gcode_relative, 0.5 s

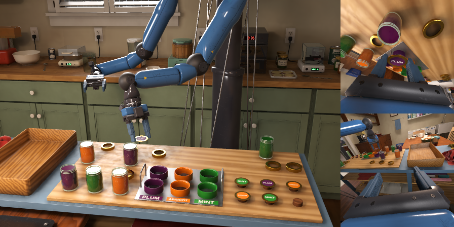R 470 -407 182, 57 81 -18, 82 -58 0, 86. L 607 184 143, 9 42 -90, -98 21 0, 52. Base. Camera 1359 1242 731, -61 -71 -36, -76 66 -2

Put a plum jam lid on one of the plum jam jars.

T2 G91 G1 X19.9 Y-49.9 Z-5.3 A0.6 B0.2 C3.1 S42.7
